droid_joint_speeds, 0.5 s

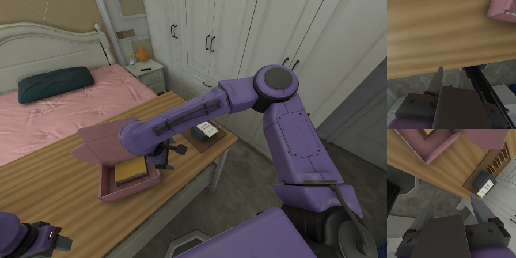R joints 115 18 75 112 -45 -115 62, 414 -46 238, 23 -32 -92, 87 -35 34, 89. L joints 168 24 -23 142 -37 -31 20, 285 355 129, -7 0 -100, -3 -100 1, 40. Torso joints 804. Base. Head -21 48. Camera 121 -26 689, 63 -25 -74, -36 -93 0

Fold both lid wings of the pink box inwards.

[0.00, -0.01, 0.00, 0.00, 0.00, 0.00, 0.01, 0.05, 0.00, 0.01, -0.01, 0.00, 0.00, 0.00, -0.01, 0.58, 0.000, 0.000, 0.000, 0.080, 0.00, 0.00]
